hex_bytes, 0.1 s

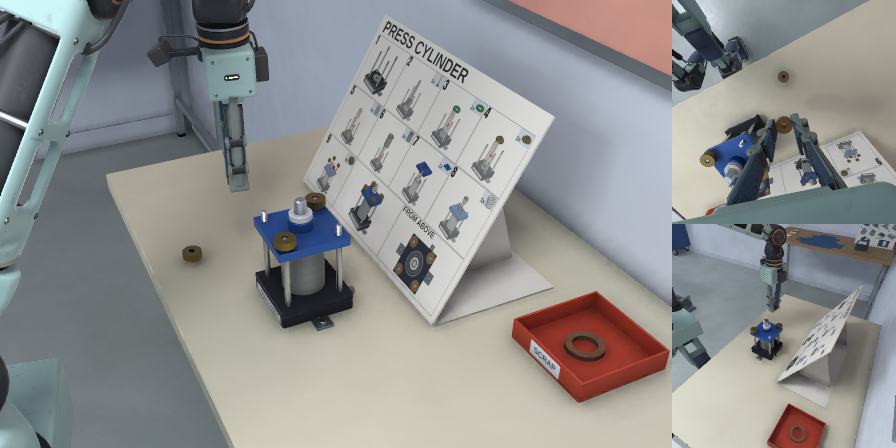R -141 528 971, 0 100 1, -25 0 97, 27. Base. Camera 1474, -1 54 84, 100 1 0

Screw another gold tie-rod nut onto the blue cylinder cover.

7DB75479F7F67FE72CFFF800800800
